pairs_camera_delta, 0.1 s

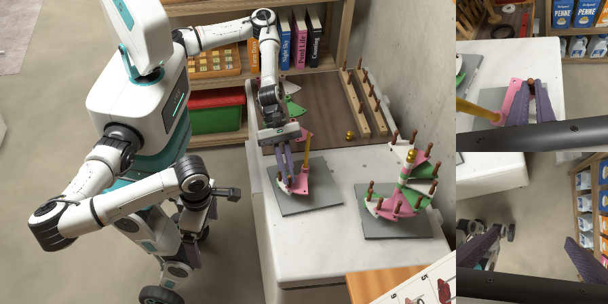R -57 212 1136, 6 65 76, -26 74 -62, 128. L 186 84 1408, 23 97 7, -97 24 -11, 11. Base. Camera 1248, -6 -65 -76

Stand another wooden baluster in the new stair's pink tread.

R: position x=+0 y=+0 z=+0 | L: position x=+0 y=+0 z=+1 rotation rx=-0.1 ry=-0.1 rz=+0.1 grip=+15 | base forward=+0 left=+0 turn_left=+0.0
